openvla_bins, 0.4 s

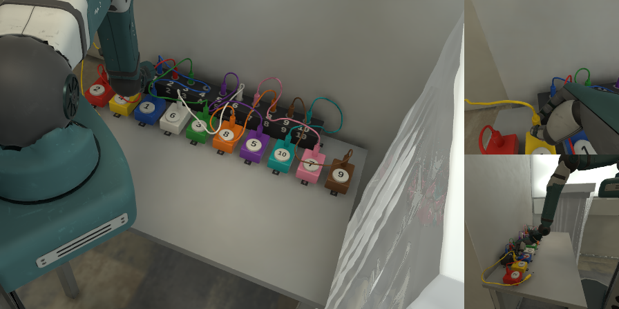R -285 -213 1288, -58 8 81, 72 -42 56, 3, tips 13 34 124, 16 59 125, 7 45 63. Base. Camera 1653, 9 -66 -75

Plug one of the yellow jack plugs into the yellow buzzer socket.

128 129 129 128 128 128 0 129 128 128 128 128 128 128 128 128 128 128 128
